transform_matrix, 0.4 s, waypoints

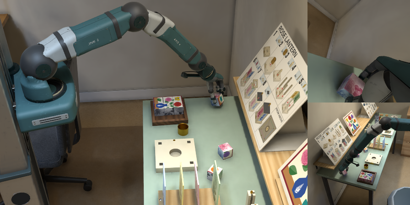R 741 121 42, 11 -31 -94, 80 59 -10, 23, tips 16 20 125, 15 71 126, 7 44 68. Base. Camera 107 -1202 1129, 20 77 -60, 96 -29 -4
matrix: -0.587 0.802 0.110 0.741 0.746 0.589 -0.311 0.121 -0.314 -0.101 -0.944 0.042; gripper: 0.023; thumb: 0.016 0.020 0.125; index: 0.015 0.071 0.126; middle: 0.007 0.044 0.068
base: 0.000 0.000 0.000

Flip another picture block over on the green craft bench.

matrix: -0.657 0.597 0.460 0.736 0.439 0.799 -0.410 0.126 -0.613 -0.067 -0.787 0.039; gripper: 0.009; thumb: 0.015 0.024 0.124; index: 0.016 0.067 0.125; middle: 0.007 0.044 0.069
